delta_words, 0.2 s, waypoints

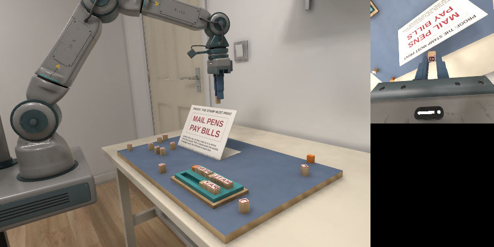R 109 97 828, 0 100 1, -17 -1 99, 16. Base. Camera 299, -2 22 98, 100 7 0

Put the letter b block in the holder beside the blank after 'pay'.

R left 22 down 10 near 91 ccw 35 close 16 B501500500
